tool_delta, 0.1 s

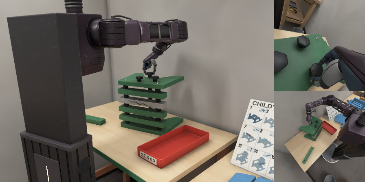R 64 242 1297, 6 100 -1, -99 6 14, 18, tips 13 18 104, 12 60 105, 5 38 53, -9 35 47, -18 35 43. Base. Camera 1290, -1 26 97, 100 4 0

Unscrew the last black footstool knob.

R500500496500499476485t500513497i502485497m500500500r500500500l500500500 B500500500
